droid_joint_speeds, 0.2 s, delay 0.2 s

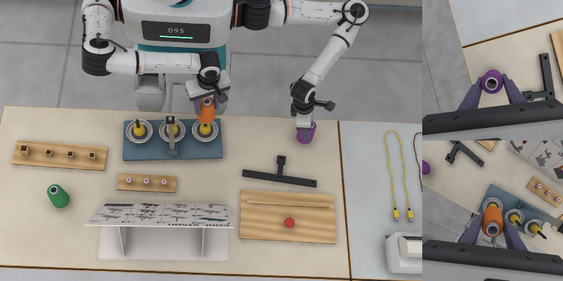R joints 115 -6 -97 99 -67 77 -103, 294 103 210, 0 0 -100, 39 -92 0, 51. L joints 108 98 -126 132 -117 85 -60, 284 462 64, 3 25 -97, 99 -12 0, 52. Torso joints 356. Base. Camera 1084 93 1677, -42 2 -91, -4 100 4

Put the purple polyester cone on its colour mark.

[-0.11, -0.04, -0.13, 0.03, -0.14, -0.12, 0.05, 0.66, 0.00, 0.00, 0.00, 0.00, 0.00, 0.00, 0.00, 0.67, 0.000, 0.000, 0.000, 0.00]
